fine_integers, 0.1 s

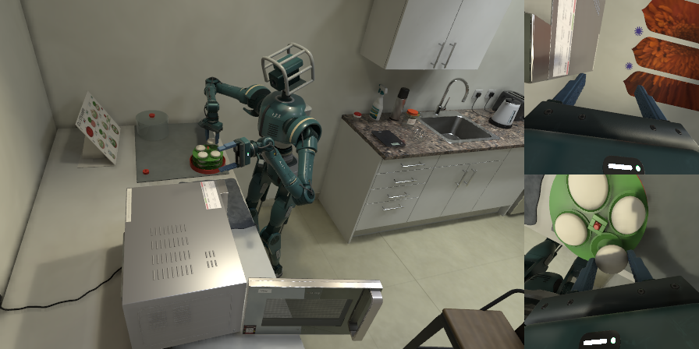R 312 -247 1040, -1 0 -100, 48 -88 -1, 54. L 560 291 1309, 100 -1 -9, 9 -2 100, 88. Base. Camera 1120 1242 2056, -51 -63 -59, -82 56 11
31221,-24680,104011,-30380,-7787,148,5449,55998,29117,130854,12975,12536,11687,8792,0,0,0

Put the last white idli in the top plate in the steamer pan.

31153,-23515,104011,-30383,-7782,141,4965,55987,29120,130859,12976,12526,11683,8792,6,17,0
